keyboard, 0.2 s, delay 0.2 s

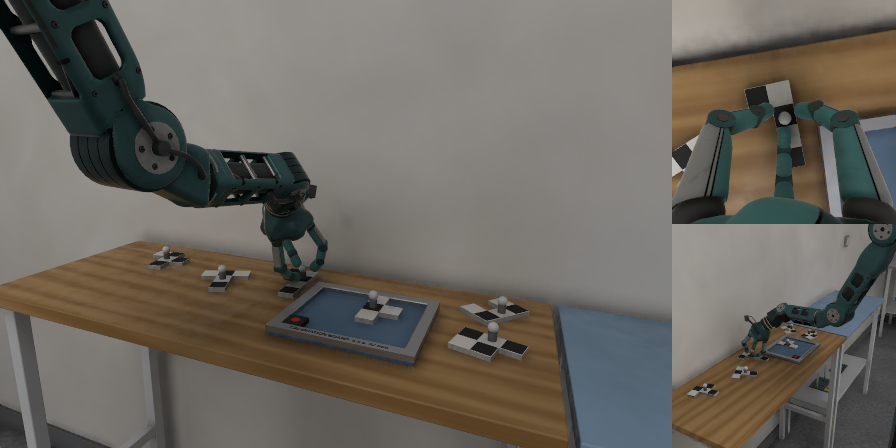R -64 293 837, 22 91 36, 50 21 -84, 29, tips 0 -23 153, 20 12 152, -20 11 152. Camera 328, 0 24 97, 100 -1 0

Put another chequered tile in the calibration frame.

> x9 thumb 0 6 0 index -4 -2 0 middle 4 -2 0
